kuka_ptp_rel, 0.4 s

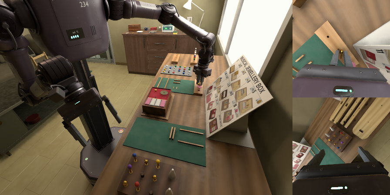R joints -15 4 -9 139 9 -88 28, 439 -181 230, 56 7 -82, -36 -88 -32, 110. L joints 71 64 -102 55 -61 9 -24, 456 561 46, 0 0 -100, 95 -33 0, 16. Torso joints 780. Base. Camera 738 -291 550, -55 59 -59, 76 65 -5

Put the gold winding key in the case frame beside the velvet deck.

L: PTP_REL {A1 -0.06, A2 -0.17, A3 -0.03, A4 -0.29, A5 -0.06, A6 0.18, A7 -0.12}
L: GRIP(0.0)
